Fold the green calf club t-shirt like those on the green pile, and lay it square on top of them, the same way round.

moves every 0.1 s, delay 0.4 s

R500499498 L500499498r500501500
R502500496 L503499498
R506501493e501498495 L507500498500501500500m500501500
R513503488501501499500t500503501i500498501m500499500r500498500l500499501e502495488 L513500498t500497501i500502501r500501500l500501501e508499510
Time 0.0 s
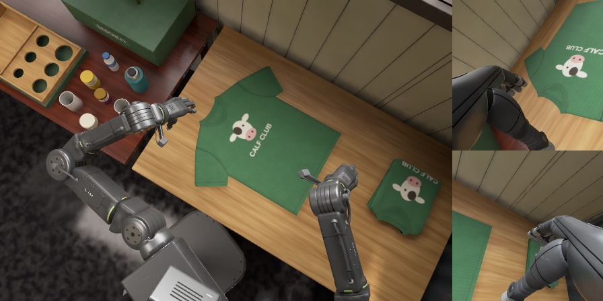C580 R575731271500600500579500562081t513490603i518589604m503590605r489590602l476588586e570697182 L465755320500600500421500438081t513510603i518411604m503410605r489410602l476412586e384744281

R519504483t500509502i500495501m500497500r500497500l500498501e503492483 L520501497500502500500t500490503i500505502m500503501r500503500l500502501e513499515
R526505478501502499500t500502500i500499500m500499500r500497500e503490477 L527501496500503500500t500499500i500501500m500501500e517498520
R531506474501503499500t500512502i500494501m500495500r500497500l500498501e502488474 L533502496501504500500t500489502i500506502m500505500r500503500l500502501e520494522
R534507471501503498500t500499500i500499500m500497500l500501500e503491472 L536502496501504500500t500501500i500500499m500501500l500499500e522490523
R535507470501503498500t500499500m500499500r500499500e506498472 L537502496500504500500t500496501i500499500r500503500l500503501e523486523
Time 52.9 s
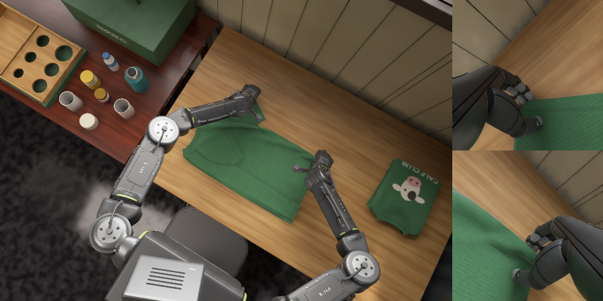C580 R585809294500600500551500586029t512519604i517560605m503562605r490559602l477561592e590732208 L526810354500600500449500414004t514463599i517449603m504443603r490442602l477441592e453736301

R498499497t501512495m501495499r500495500l500495500 L497500496t500502503i500505500r500504500l500504500
R498500497i499487496m500494499r500495500l500495500 Lt500502502r500503500l500503500
R498500497t502511496i500487496r500496500l500496500e500497502 L498500497t500502501m500502500r500503500l500503500
R498500497t501510496r500496500l500496500 L498501496t500501501i500505499r500503500l500503500
R497501497 L497501496
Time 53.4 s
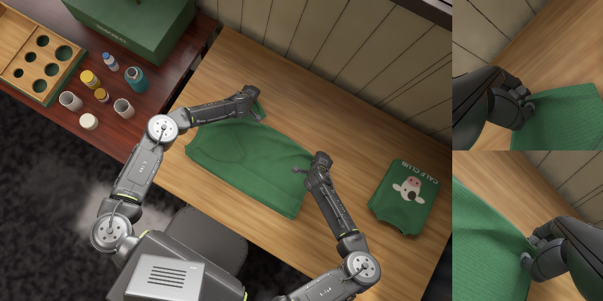C580 R585809294500600500551500586000t514541598i517552604m504552603r490554603l477556592e590732207 L526810354500600500449500414000t514459599i517449604m503449603r489449603l477448592e452735302

R497501497t502512494i499485495m501493498r500497500l500497500 L497501496t500496499i500506499m500502500
R497501496t502513493i499484494 L497501496t502487494i500511496m500505499r500501500l500501500
Rt502516491i499482493m501492497 Lt502483491i500513495m500506498r500502500
R498501497t502518489i499481492m500491496 L497501497t503480489i499515494m500507498l500502500
R498501497t503519489 L498501496t503479488i499516493m501507497
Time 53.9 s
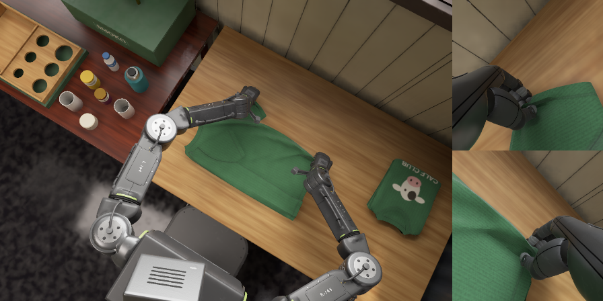C580 R584809293500600501551499586000t514541599i518552605m503551604r490548603l476550592e590731206 L525809352500600500449500414000t514462601i517451605m503451604r489453603l476452592e451735302

R498501496i499480492l501499500 L497501496t503478487i499517492m501507497r500502500l501502500
Rt503519489r500499500 Lt504477486i500518492m501508497l501502500
R498501497m501491497
Rl500499500 Lr500501499
Rt504519488i503478491m501490496r500499499 Li498518492m500509496r500501499l500501500
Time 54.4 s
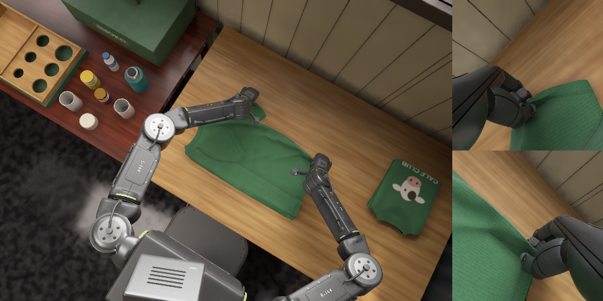C580 R584809292500600501551499586000t513542599i516552605m503551604r490547603l476548592e591731206 L525809352500600500449500414000t514460601i518452605m504453604r489455603l476454592e449734302

Rt504520488 Lr500501500
Rr500499500l500499500 Lt504478486
Rt502520488r500499500 Li499519492r500501500l500501500
Rm501491496
Ri495479491 Li499519491m501509495r500501500
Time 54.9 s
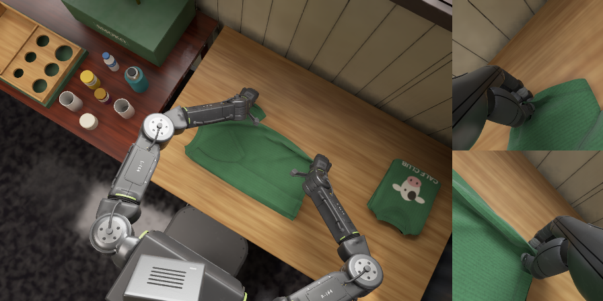C580 R584809291500600501551499586000t515542600i518552606m503549605r490545602l477547592e591731205 L525809351500600500449500414000t513458600i518453605m503454605r489457602l477456592e449734303

Lt505477486r500501500l500501500
hold
Ri498478491r500499500l500499500 Lt505477485m502509495
Lt505477485i499519491m502510495
Rt504520488 L499500499
R501501499m500491496 L498498498
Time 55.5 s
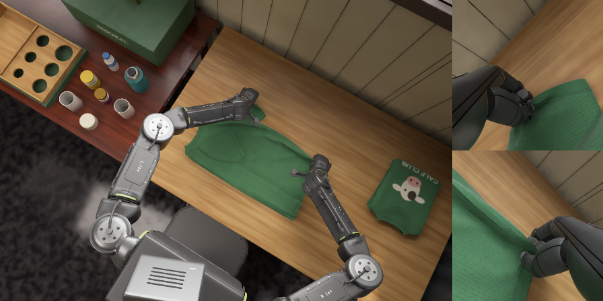C580 R583809291500600501551499586000t514543599i518552606m504549605r490544602l477546592e591731205 L525809351500600500449500414000t512458601i517454605m502454605r489459602l477457592e449734303

R500499499 L498494498
R500497499i499477490 L498489497
R500494499m502490496 L498484497
R499492498 L497481495
R498491497t503521487m501490495r500499500 L496479493
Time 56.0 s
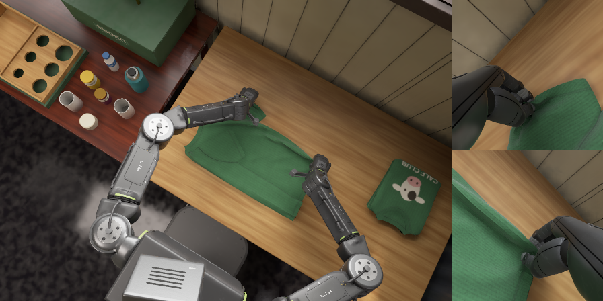C580 R583809291500600501551499586000t513543600i517552606m503548605r490543602l477545592e591731205 L524809351500600500449500414000t513458601i518454605m503454605r489459602l477458592e449734303

R497491497t503521487l500499500 L494479492501500499500
R497491497501500499500 L493480490t505476485
R497492496502500499500 L492481488501500499500
R497492495502500499500 L492481486501500499500e487487505
R497493494502500499500 L490482484502500499500
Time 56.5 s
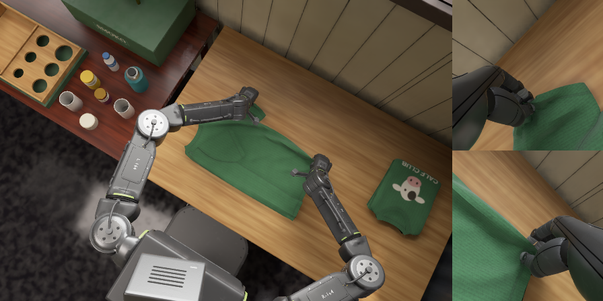C580 R583807291500600500551500586000t514543600i520551606m503549605r490543602l477545592e591730204 L524802350500600500449500414000t513458601i518454605m503454605r489459602l477458592e444730305

R496493494502500499500 L489483484502500499500r500501500
R496494494502500499500 L489484483502500499500
R496494494502500499500 L489485483
R496494494502500499500 L490485483502500499500
R496494494502500498500 L490486483502500499500
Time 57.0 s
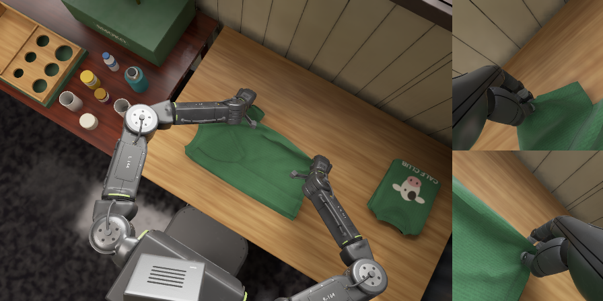C580 R582803289501600503551497586000t514543600i520551606m503549605r490542602l477544592e593729202 L521795344502600503449503414000t513458601i518453605m503454605r489459602l477458592e437725307

R496495494502500498500 L489486483502500498500
R495495493503500498500 L489486482502500498500
R495495493 L488487482502500498500
R495495493503500499500 L489487482502500499500
R496495493503500499500 L489488482502500499500
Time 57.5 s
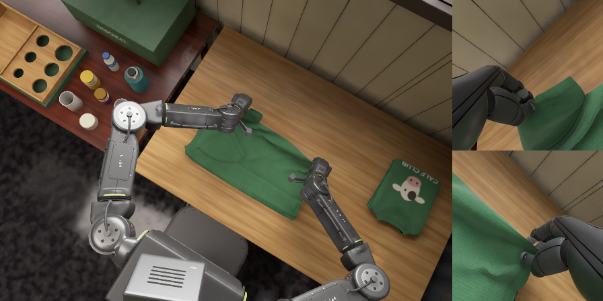C580 R581801287503600506551493586000t514543600i520551606m503549605r490542602l477544592e593729199 L517789338503600506449507414000t513458601i518453605m503454605r489460602l477458592e430723308

R496496493503500498500 L489489482502500499500e489494500
R496496493 L489490483502500499500
R496497494502500499500 L490491484502500499500
R497498495 L492493488
R497498496501500499500 L495495490501500499500
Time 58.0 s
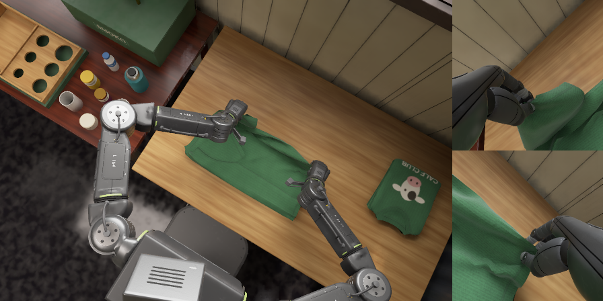C580 R579799284506599510551488585000t514543600i520551606m502549605r490542602l477544592e594729195 L512783330506599510450511414000t513458601i518453605m503454605r489460602l477458592e424721307

hold
L498499497
hold
hold
hold
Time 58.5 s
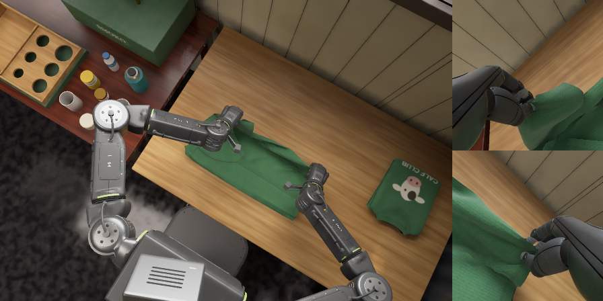C580 R578798283507599512550486585000t514543600i520551606m502549605r490542602l477544592e595730194 L509780325507599512450514415000t513458601i518453605m503454605r489460602l477458592e421720307

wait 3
Le500503500
Re500498502 Le498510499
Le496517497
R499499499 L498499497
R499499498501500499500 L496500495501500500500
R498500496502500499500 L493500491502500499500e496502499
R497500494502500499500 L491501487e495501499
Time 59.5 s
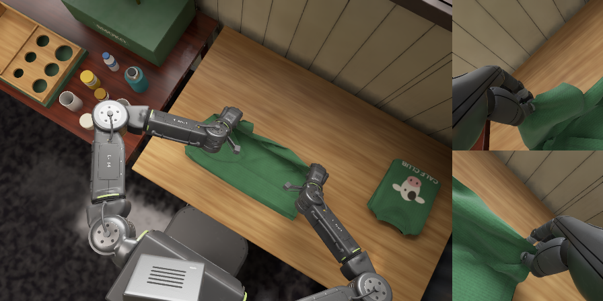C580 R578798283507599512551486585000t514543600i520551606m502549605r490542602l477544592e595729194 L509780325507599512450514415000t513458601i518453605m503454605r489460602l477458592e420723307

R496500492502500499500 L489502484502500498500e491500499
R496500492503500498500 L488503481503500498500
R495501491503500498500 L487505480503500498500
R496501491503500498500 L486506480503500498500
R496501491503500498500 L487507480503500498500
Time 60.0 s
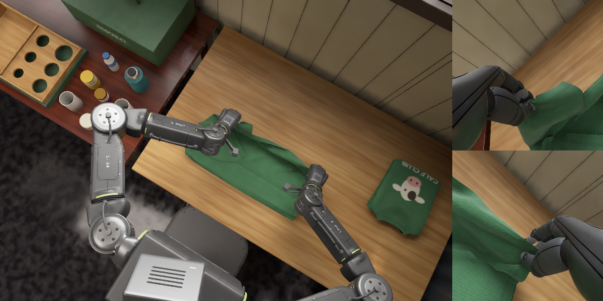C580 R578798282508599514550484585000t514543600i520551606m502549605r490542602l477544592e595730193 L507781322508599514450516415000t513458601i518453605m503454605r489460602l477458592e417725306

R496501491503500498500 L487507480503500498500
R495502492503500498500 L488508480503500498500
R495502492503500498500 L488508481503500498500
R496502492504500498500 L488509482503500498500
R496502492504500498500 L489510483503500498500
